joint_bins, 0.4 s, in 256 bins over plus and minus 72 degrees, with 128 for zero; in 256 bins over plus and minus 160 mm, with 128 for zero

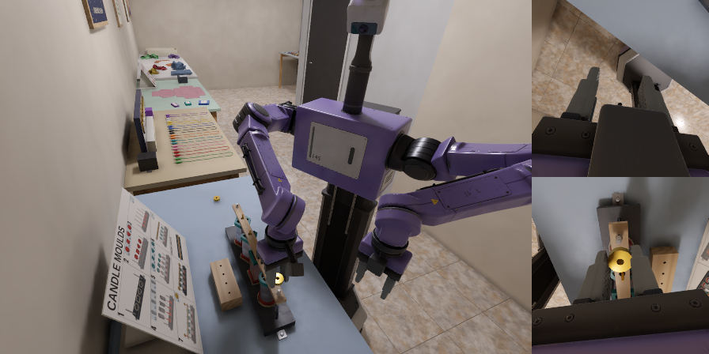R joints 108 -10 62 58 95 90 -37, 531 99 177, 0 0 -100, 94 -35 0, 28. L joints 152 62 25 128 -49 -83 70, 399 280 187, 0 0 -100, -3 -100 0, 51. Torso joints 768. Base. Camera 872 341 718, -65 -55 -52, -66 75 3

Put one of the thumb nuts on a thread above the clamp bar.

126 126 128 125 128 128 127 0 128 128 128 128 128 128 128 140 128 128 128 128
